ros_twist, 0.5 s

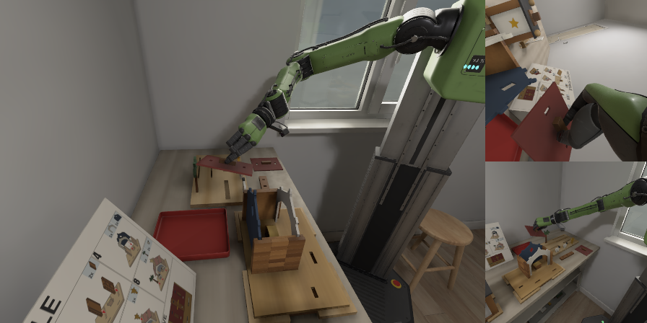R 518 -520 252, 50 -51 -70, 86 41 31, 4, tips 16 33 125, 16 59 126, 7 45 65, -10 42 58. Base. Camera 952 -252 536, -77 -40 -50, -48 88 4

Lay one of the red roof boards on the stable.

twist: {linear: {x: 0.023, y: 0.161, z: 0.034}, angular: {x: -0.17, y: 0.08, z: -0.31}}
gripper: {position: 0.000}
thumb: {thumb_x: 0.000, thumb_y: 0.000, thumb_z: 0.000}
index: {index_x: 0.000, index_y: 0.000, index_z: 0.000}
middle: {middle_x: 0.000, middle_y: 0.000, middle_z: 0.000}
ring: {ring_x: 0.000, ring_y: 0.000, ring_z: 0.000}
cmd_vel: {linear: {x: 0.000, y: 0.000}, angular: {z: 0.000}}
